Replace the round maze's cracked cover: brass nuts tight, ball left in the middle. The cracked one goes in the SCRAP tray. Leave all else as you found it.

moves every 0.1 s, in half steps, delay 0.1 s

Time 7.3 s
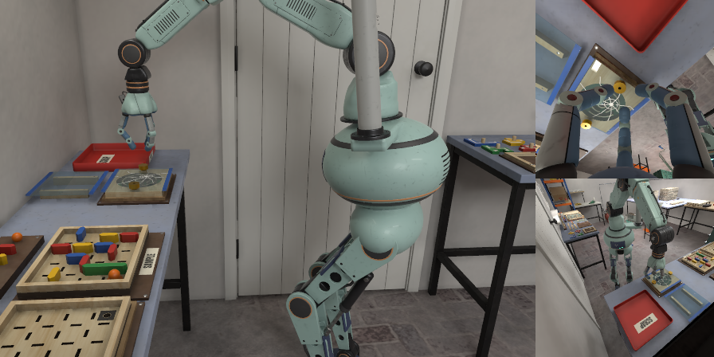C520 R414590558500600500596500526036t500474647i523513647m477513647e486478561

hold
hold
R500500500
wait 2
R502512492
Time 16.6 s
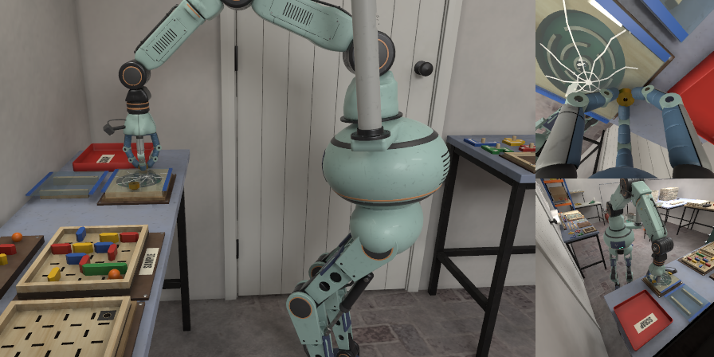C520 R415603554500600500457500590021t500482646i516510646m484508646e482486559

R500498500498380500500
R500500500500382500500
R500498500500380500500i491492495m512497495
R500498500500380498500
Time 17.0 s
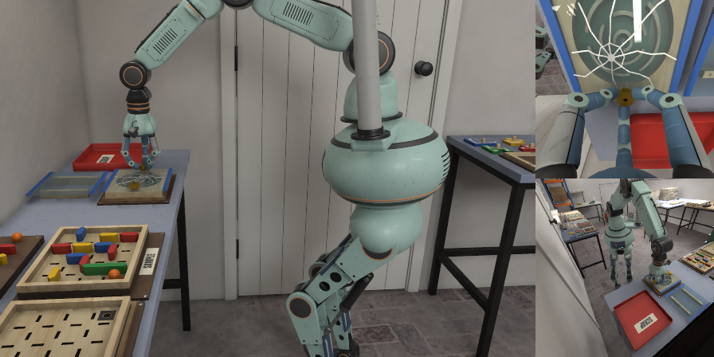C520 R415603554500600500402500522021t500482646i516510646m484508646e483486559

R500498498500384498500
R500500498500382500500
R500498498498380500500
R500498498500380498500
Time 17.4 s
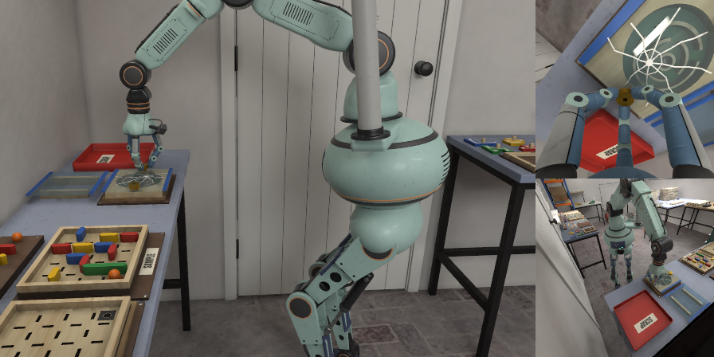C520 R415603554500600500415500447021t500482646i516509646m484508646e483486559

R500500498500382498500
R500500498500380500500
R500498498498380500500
R502498498500382498500
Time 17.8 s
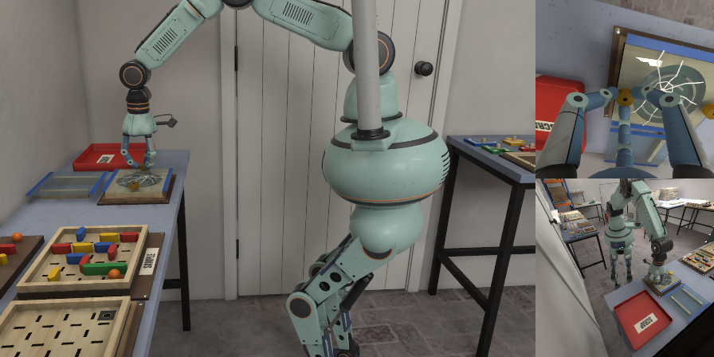C520 R414603554500600500501500400021t500481646i516509646m484508646e483486559

R502500498500384498500
R500500498500382500500
R502500500500382500500t500506498i493494497m509498497
R502498500500380500500t500502499i497498499m503499499
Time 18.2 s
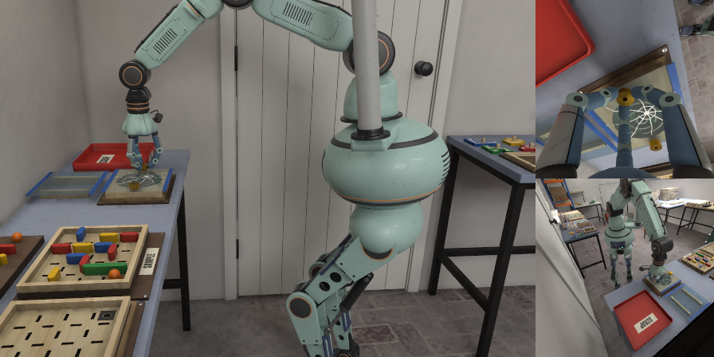C520 R415603554500600500579500438021t500481646i517509646m484508646e483486559

R500498500500390498500t500499500i501501500m499501500
R500498500500432498500t500497500i502502500m497502500
R500500500500478500500t500497500i503501500
hold
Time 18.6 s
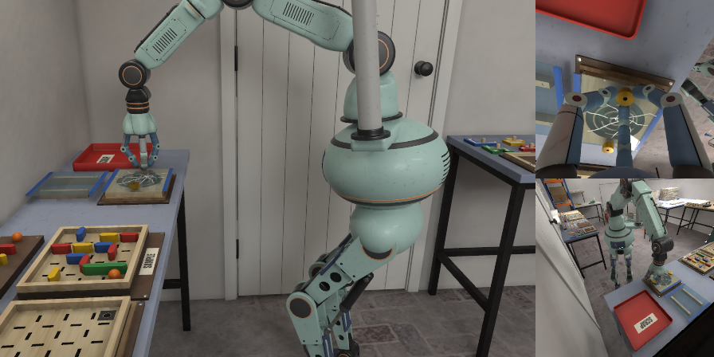C520 R415603554500600500599500486026t500479646i518511646m482509647e482486559

Rm498502500
R500500500500508500500t500499500i501501500m498502500
R500498500500550500500t500499500
R500498500500594500500
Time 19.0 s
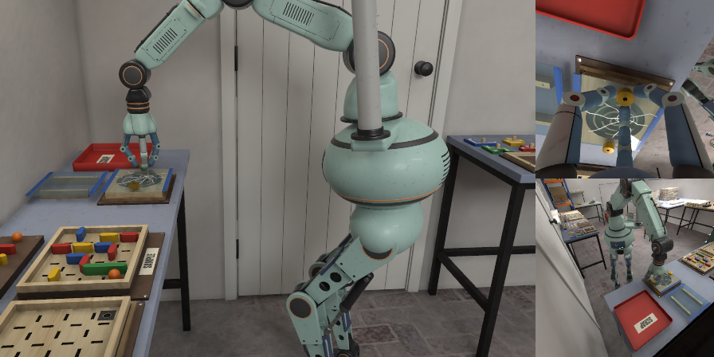C520 R415603554500600500595500470031t500477646i520511647m480512647e483486559

R500498500500612502500
R500500500500618502500
R500500500500618500500
R502500500500620500500
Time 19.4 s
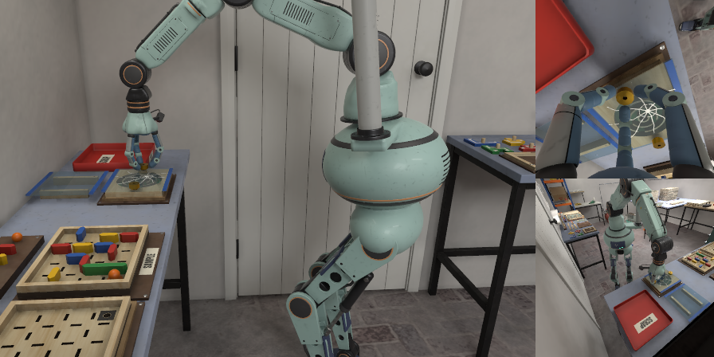C520 R415603554500600500548500412031t500477646i521512647m480512647e483485559

R500500500500618500500
R500500500500616500500
R500500500500618500500
R500500500500618500500
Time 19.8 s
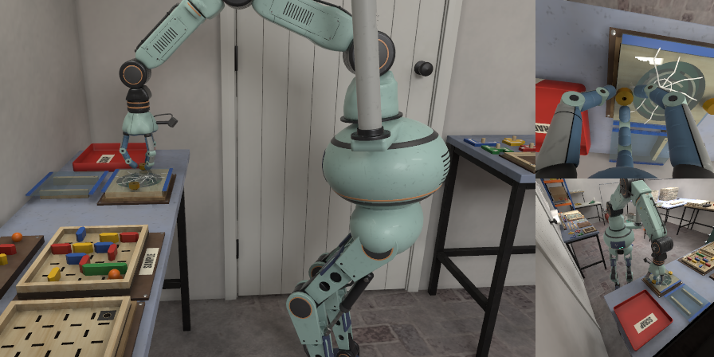C520 R415603554500600500461500408031t500477646i521512647m480512647e483485559

R500500500500618500500
R500500500500620500500
R500500500500620500500
R500502500502618500500
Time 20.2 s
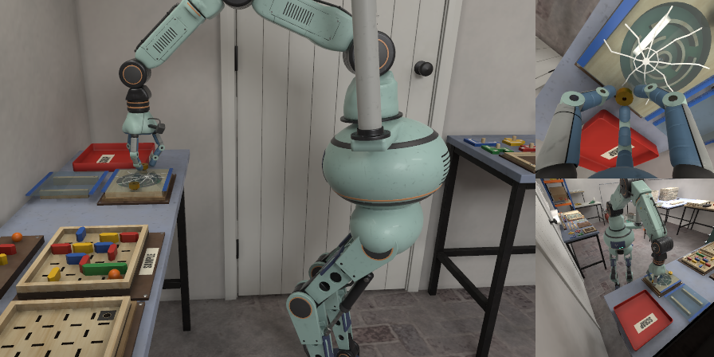C520 R415603554500600500401500484031t500477646i521512647m480512647e483486559

R500500500502618500500
R500500500500618502500
R500500500500618502500
R500500500500618500500
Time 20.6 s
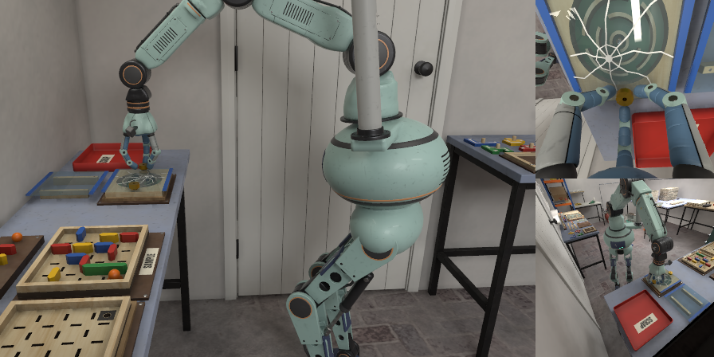C520 R415603554500600500426500567031t500477646i521512647m480512647e483485559

R500500500500620500500
R500500500502620500500
R500500500502618500500
R500502500500616502500
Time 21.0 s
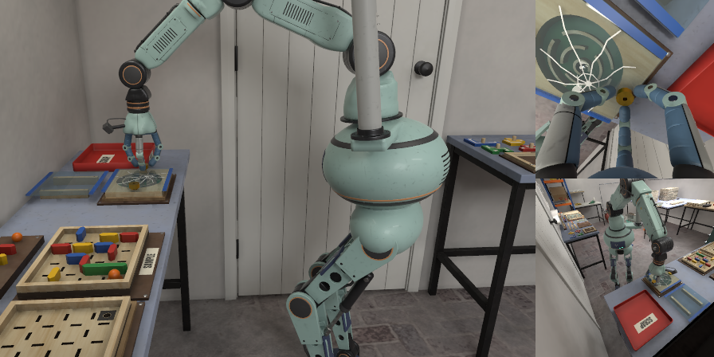C520 R415603554501600500507500600031t500477646i521512647m480512647e483486559

R500502500500618502500
R500500500500618500500t500504500i496498500m504497500
R500502500502620500500
R500502500502612500500t500504500i496498500m504497500
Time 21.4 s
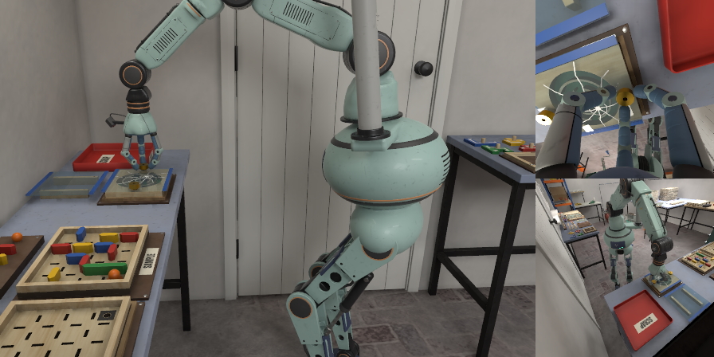C520 R415603554500600500583500556026t500479646i518511647m482510647e482486559

R500500500500566500500t500504500i496497500m505498500
R500500500500522500500t500499500i499500500m505498500
Rt500502499i496499498m503498498
Rt500505498i492497496m507496496
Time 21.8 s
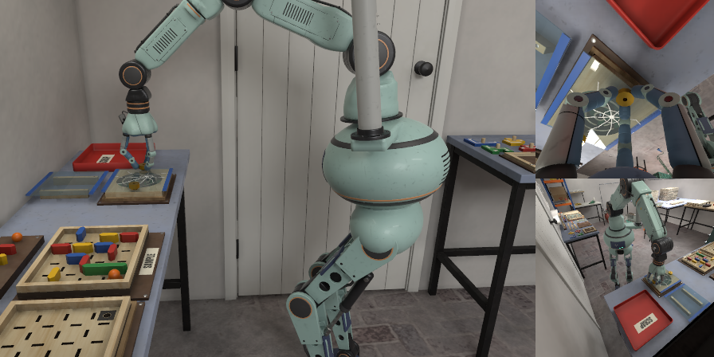C520 R415603554500600500596500529024t500480647i518509647m484509648e482486559

R500500500500492500500m506496497
R500500500500450500500t500506498m507495497
R500500500500406500500i491496496m507495496
R500500500500386500500t500506497m509496495
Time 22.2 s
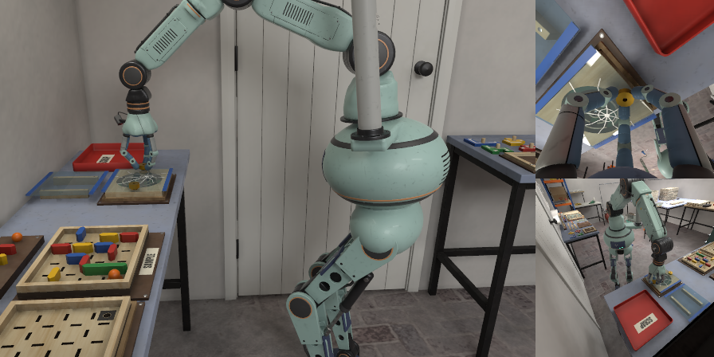C520 R415603554500600500579500562022t500481646i516510646m484508647e482486559

R500500500500380500500t500507497i491494496m510495495
R500498500498382498500i490493495m512495494
R500498500498382498500t500508497
R500500500500382500500
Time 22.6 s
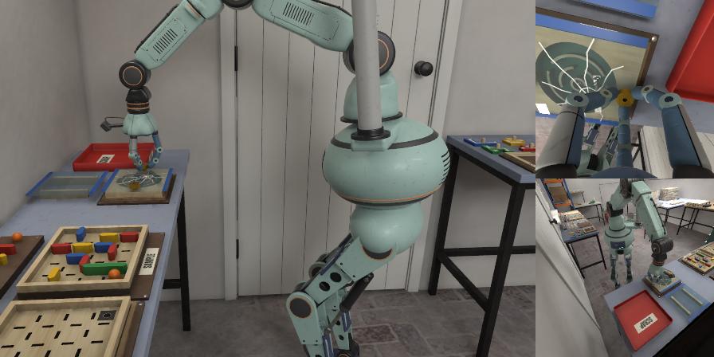C520 R415603554501600500501500600021t500481646i516509646m484508646e482486559

R500498500500382500500m512494494
R500498500500382500500
R500500500498382500500
R500498500498380498500
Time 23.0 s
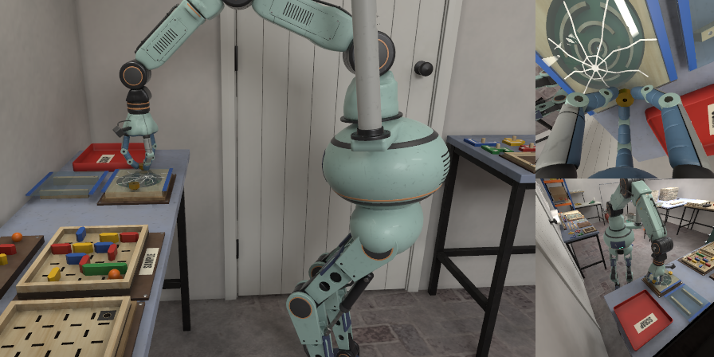C520 R415603554500600500422500563021t500482646i516509646m484508646e483486559

R500498500500380498500
R500498500500380500500
R500498500500382500500
R500498500500380500500
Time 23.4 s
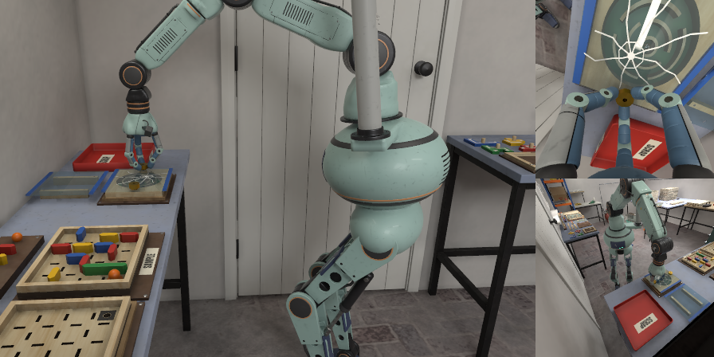C520 R415603554500600500402500478021t500481646i516509646m484508646e483486559

R500500500500380500500
R500498500500382498500
R500498500500380498500
R500500500500380500500
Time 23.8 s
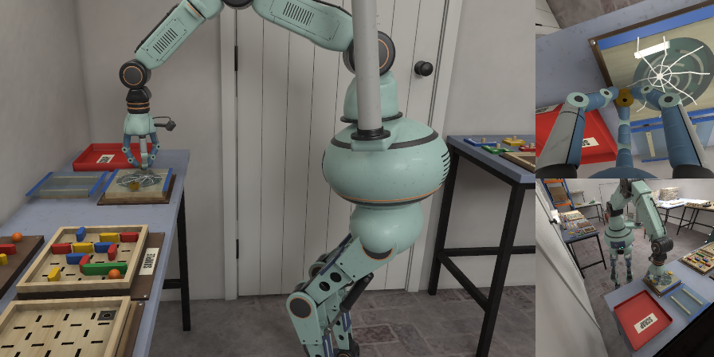C520 R415603554500600500447500415021t500481646i516509646m484508646e483486559

R500500500498382500500
R500498500500382498500
R500498498500380500500
R500498498500380500500
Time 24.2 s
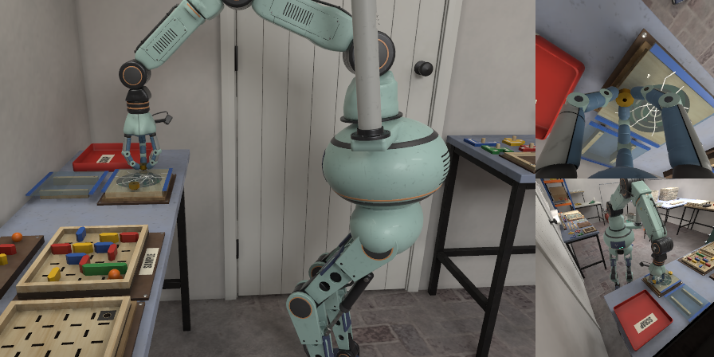C520 R415603554500600500544500410021t500481647i516509646m484508646e483486559

R500498500500382500500t500506497i493496497m509496496
R500498500500380498500t500502499i497499499m503499499
R500498500500388498500t500499500i501501500m499501500
R500500500500432500500t500497500i503501500m497502500
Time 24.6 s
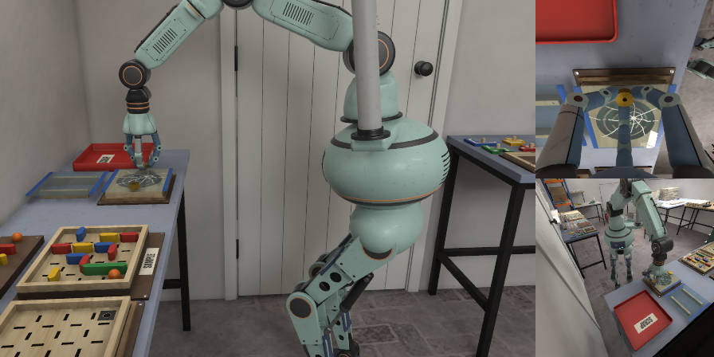C520 R415603554500600500597500475023t500480647i517510647m483509647e482486559

Rt500496500i503501500m497502500
hold
R500500500500500500500i502501500m498501500
Rm499501500
R500500500500508500500i501501500m499501500
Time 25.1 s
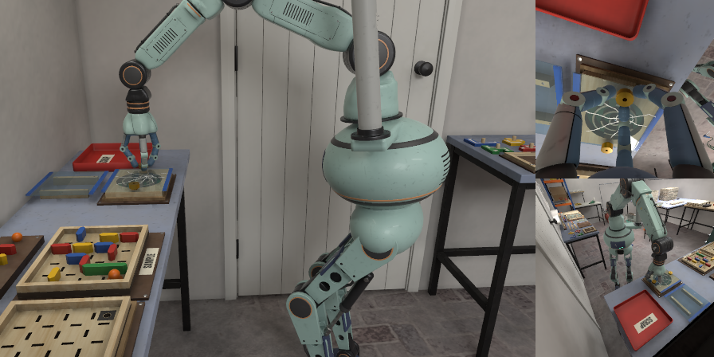C520 R415603554500600500599500486030t500476647i520511647m480510647e483486559

R500498500500550500500
R500498500500594500500m500501500
R500498500500614502500
R500500500500618502500
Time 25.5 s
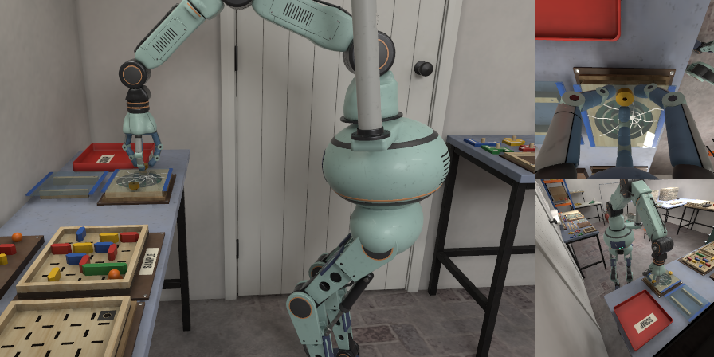C520 R415603554500600500582500443032t500476647i520512647m479511647e483485559

R500500500500620500500
R502500500500620500500
R500500500500620500500
R500500500500620500500
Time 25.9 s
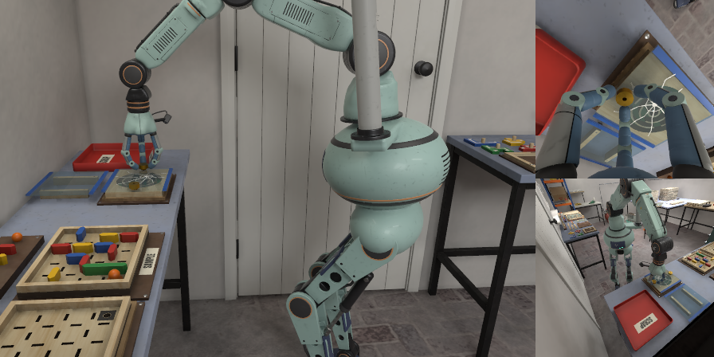C520 R415602554500600500505500400032t500476647i521512647m479512647e483485559

R500500500500616500500
R500500500500620500500
R500500500500618500500
R500500500502616500500
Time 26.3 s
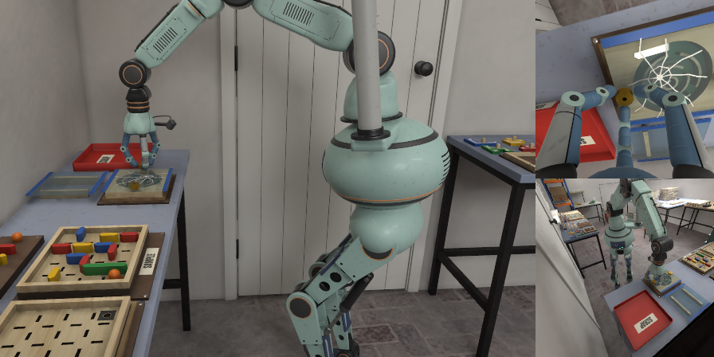C520 R415603554500600500432500426032t500476647i521512647m479512647e483485559

R500500500502618500500
R500500500500618502500
R500500500500618502500
R500500500500618500500
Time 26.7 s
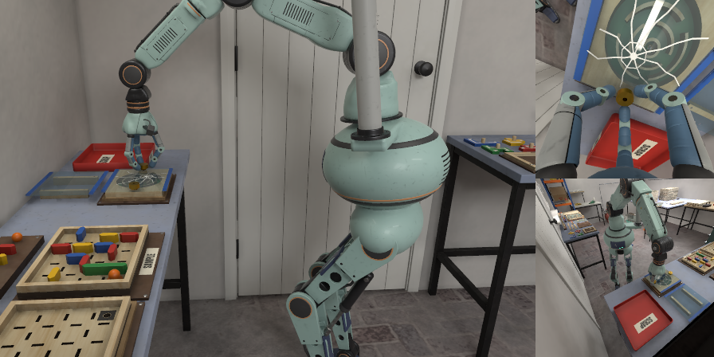C520 R415603554500600500402500518032t500476647i521512647m479512647e483485559

R500502500500618500500
R500500500500618502500
R500500500500616502500
R500500500500616500500
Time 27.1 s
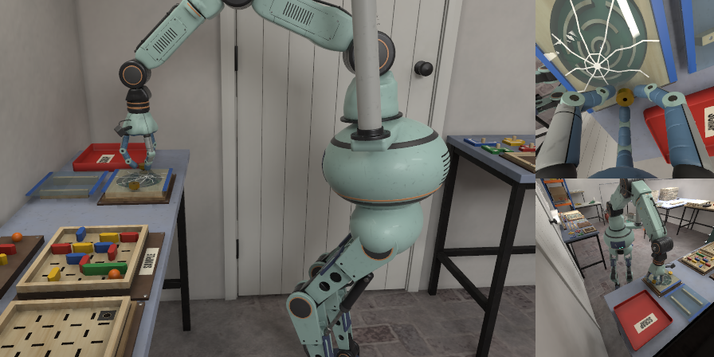C520 R415603554500600500452500588032t500476647i521512647m479512647e483485559

R500502500500620500500
R500502500502618500500
R500500500502616500500
R500500500500620500500t500505500i495497500m505497500
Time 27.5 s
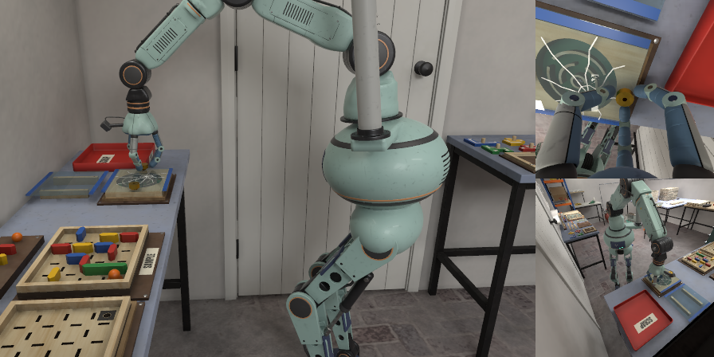C520 R415603554500600500528500596032t500476647i521512647m479512647e483486559

R500502500500618502500
R500502500500610500500t500505500m505497500
R500500500500568500500t500501500i495497500m505497500
R500500500500524500500t500502499i495499498m503498498
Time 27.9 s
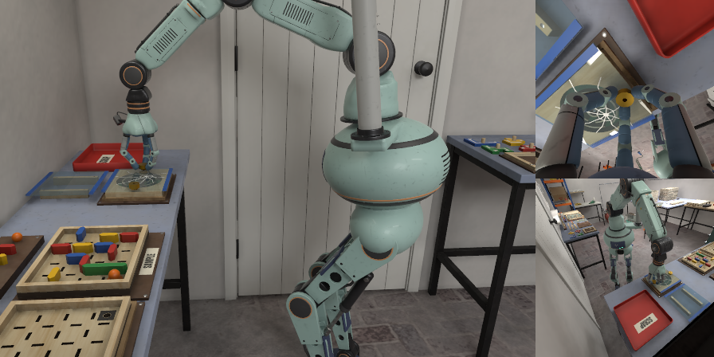C520 R415603554500600500594500534024t500480647i518509647m483510647e482486559

Rt500506498i491497496m507495496
Rt500507497i490496495m508494495
R500500500500492500500
R500500498500450500500
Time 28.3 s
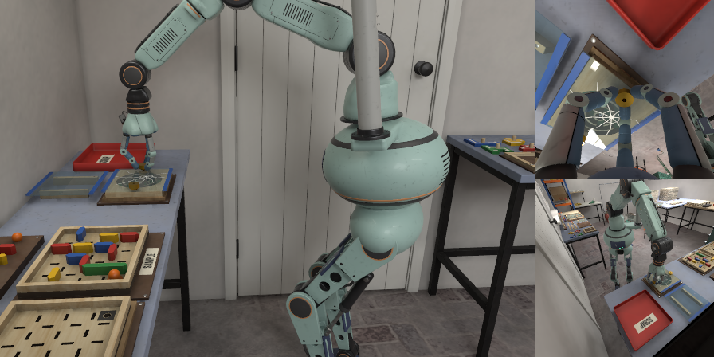C520 R415603554500600500595500530022t500481647i517508647m484510647e482486559

R500500498500406500500i490497496
R500498498500388500500
R500498498500382500500t500507497i489495495m510495495
R500500498500380500500i489494494m511494494
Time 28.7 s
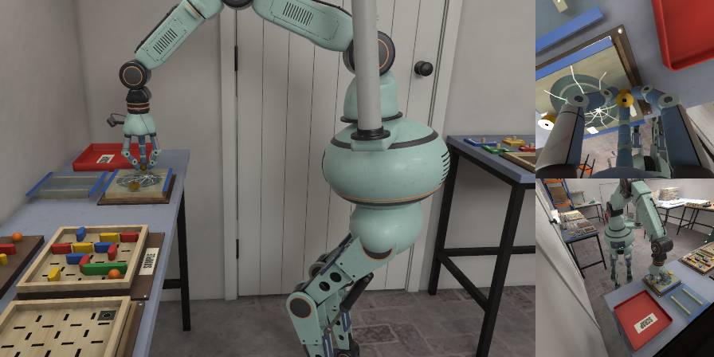C520 R415603554500600500555500584022t500481646i516510647m484509647e482486559

R502500500500380498500t500508497i488493494m512494494
R502498500500380498500
R500498500498382500500
R500498500498382500500
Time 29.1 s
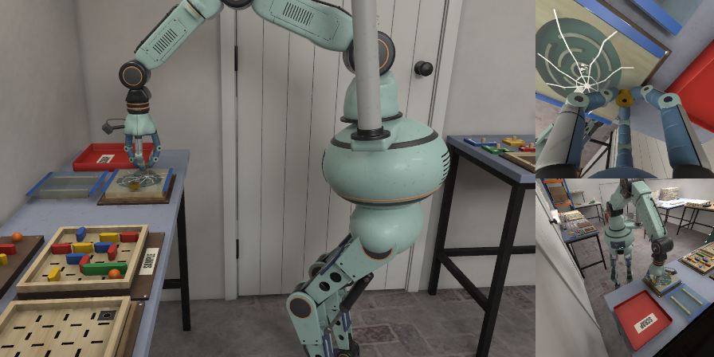C520 R415603554500600500467500594021t500482646i516509647m484509647e482486559

R502498500500384500500
R500498500500382500500
R500498500500380498500
R500498500500382498500
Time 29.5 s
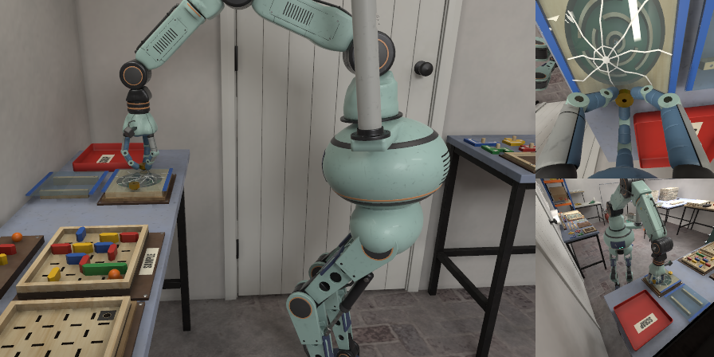C520 R415603554500600500406500534021t500482647i516509647m484509647e482486559

R500498500500380500500
R500498500500382500500
R500498500500380500500
R500500500500382498500
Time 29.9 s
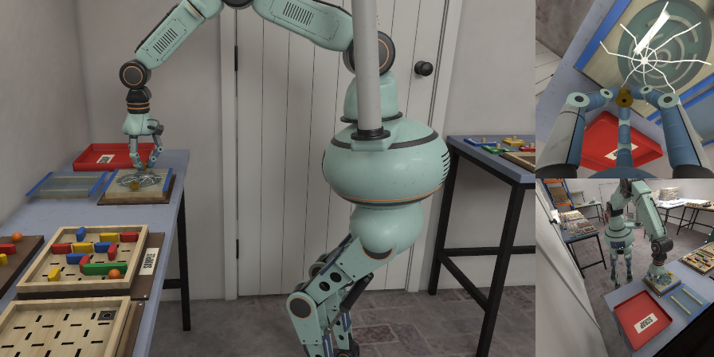C520 R415603554500600500410500457021t500482647i515509647m483509647e483486559

R500498500500384498500
R500498500498380500500
R500498500498382500500t500508496i490494494m513496494
R500498500500382500500
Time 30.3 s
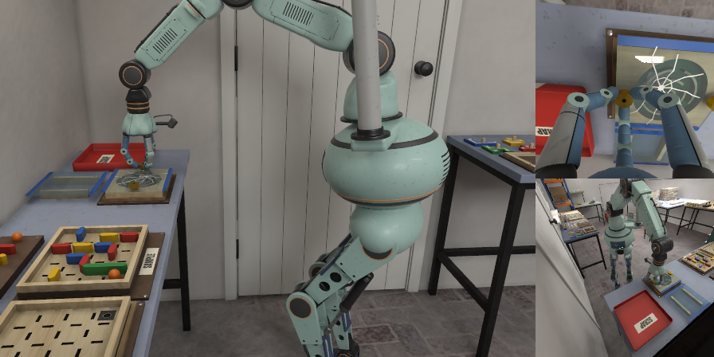C520 R415603554500600499489499401021t500482647i515509647m483509647e483486559

R500498500500384500500
R500498500500380500500
R500500498500382500500t500506498i491496496m509496496
R500500498500384500500t500502499i497498499m503498499
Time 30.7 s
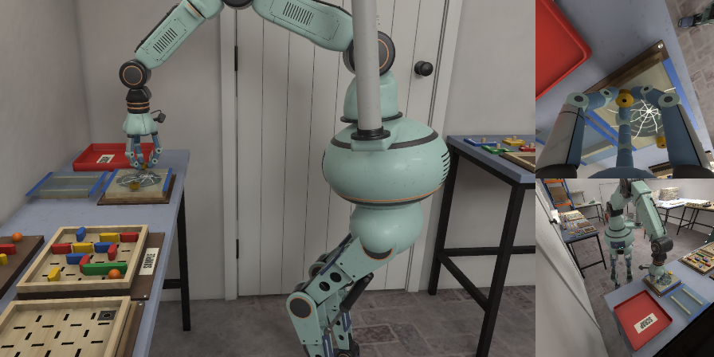C520 R415603554500600500563500422021t500482646i516509646m484509646e483486559

R500498498500390500500t500499500i501500500m499500500
R500498498500430500500t500497500i502501500m497502500
Rt500496500i503502500m496502500
Rm497502500
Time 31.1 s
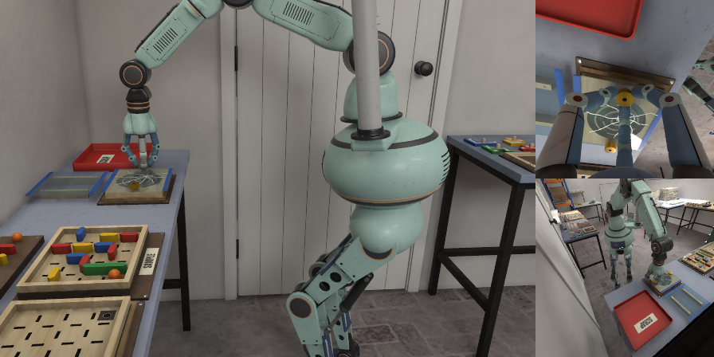C520 R415603554500600500599500484025t500479647i518510647m483510647e483486559

Rt500499500
R500500502500508500500m499501500
R500500502500546500500t500499500
R500500500500586500500t500499500
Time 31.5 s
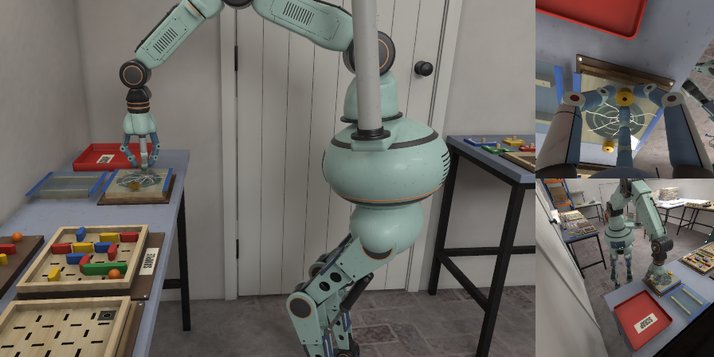C520 R415603554500600500599500483030t500477647i520511647m480511647e483485559

R500498500500604500500
R500498500500608500500
R500500500500606500500i501501500
R500500500500608500500
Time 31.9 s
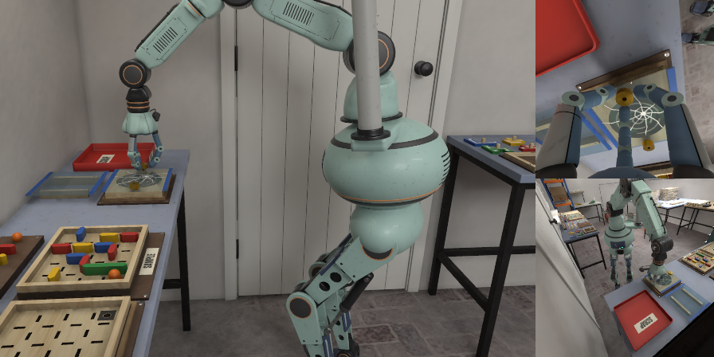C520 R415602554500600500554500416031t500476647i520511647m479512647e483485559

R500500500500610500500
R500500500500610500500
R500500500500608500500
R500500500502606500500
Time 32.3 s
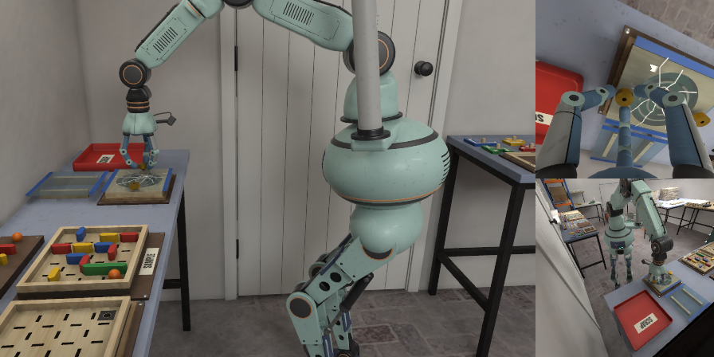C520 R415603554500600500474500403032t500476647i521512647m479512647e483485559

R500500500502608500500
R500500500500610500500
R500500500500610500500
R500500500500608502500
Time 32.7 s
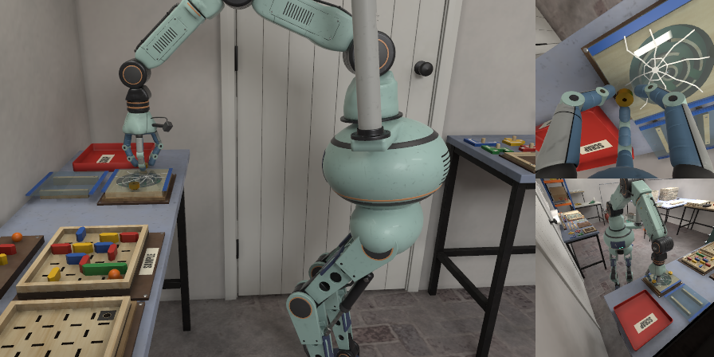C520 R415603554500600500417500444032t500476647i521512647m479512647e483486559

R500500500500608502500
R500500500500608500500
R500502500500608500500
R500502500500606500500
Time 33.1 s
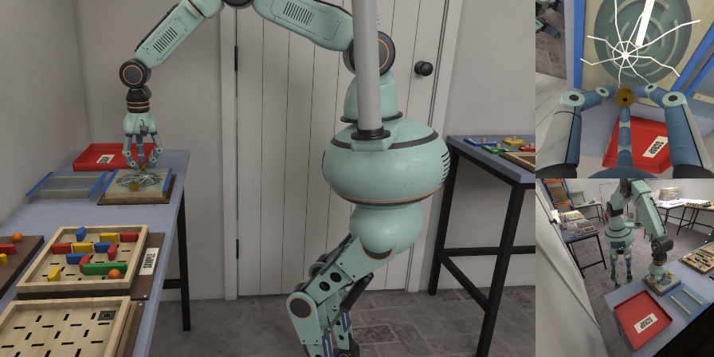C520 R415603554500600500405500533032t500476647i521512647m479512647e483486559

R500502500500610500500
R500500500502610502500t500505500i495497500m505497500
R500500500502608502500
R500500500500600500500t500505500i495497500
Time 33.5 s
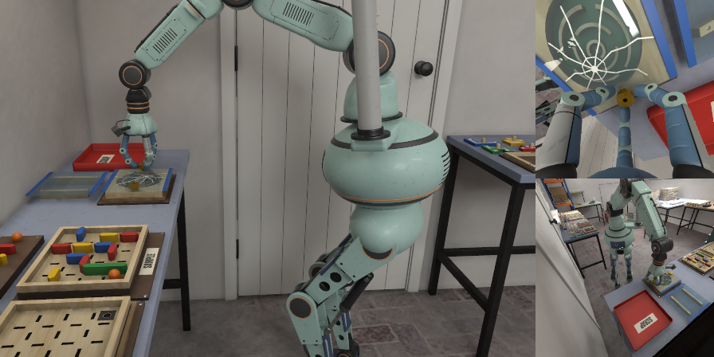C520 R415603554500600500460500592028t500478647i519511647m481511647e483486559

R500502500500564500500t500505500m501499500
R500502500500524500500t500501500i497499499m502499499
Rt500504498i493497497m506496497
Rt500507496i489494494m510494495
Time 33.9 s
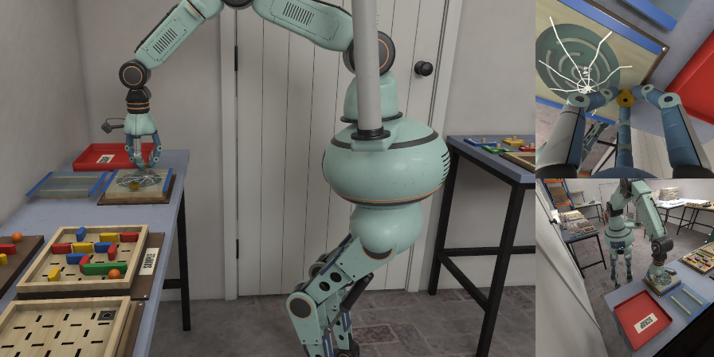C520 R415603554500600500498500600023t500481647i518510648m483510647e482486559

R500500500500492500500t500506497i490495495m508495496
R500500500500454500500
R500500500500412500500
R500498500500394500500i491494496m509498497
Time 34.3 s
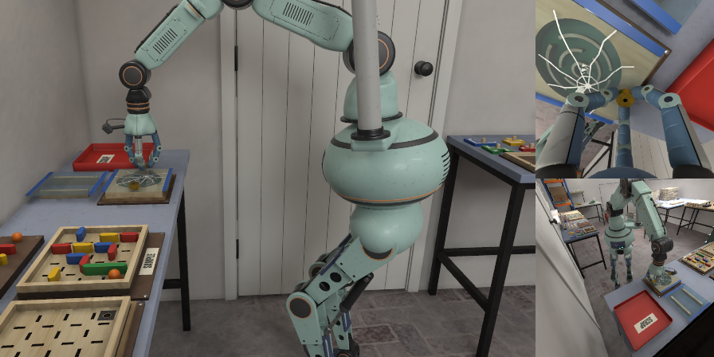C520 R415603554500600500474500597021t500482646i516510647m484508646e482486559

R500498500500390500500t500507497i490493495m510497496
R500500500500392498500i489492494m512497495
R500500500500392498500t500508496m512496494
R500500500498390500500
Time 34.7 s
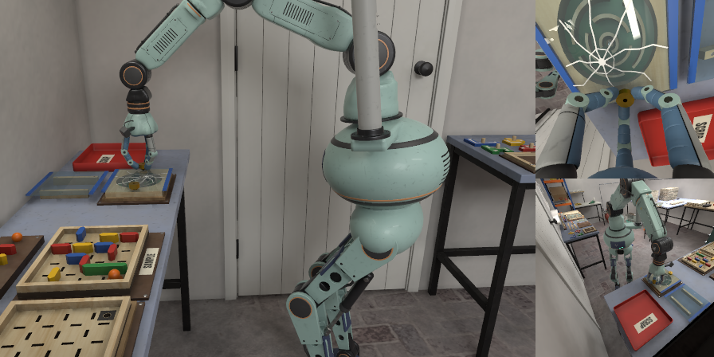C520 R415603554500600500411500546021t500482646i516510647m484508646e482486559

R500500500498392500500
R500498498500390498500m512496495
R500498498500392498500
R500500498500392500500
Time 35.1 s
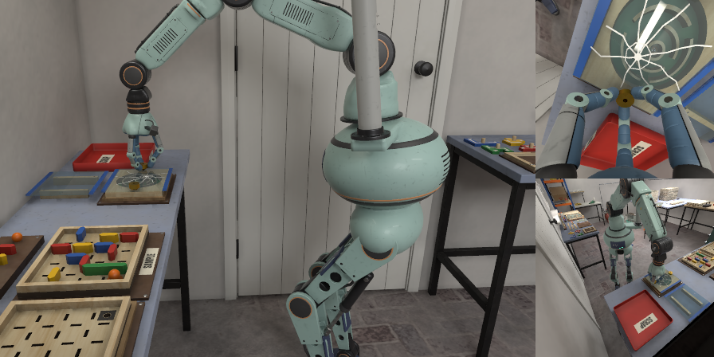C520 R415603554500600500406500466021t500482646i516509647m484508646e482486559

R500500500500392500500
R500498498500390500500
R500500498500390498500m513497495
R500500498500388498500
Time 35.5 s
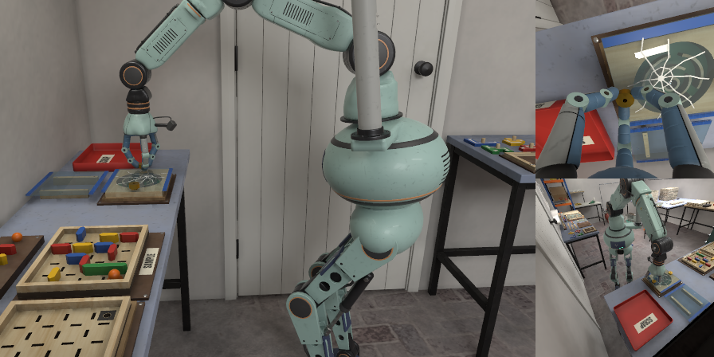C520 R415603554500600500451500413021t500482646i516509647m484508646e483486559

R500500500498392500500
R500500500498392500500
R502500500500392500500
R502500500500390500500
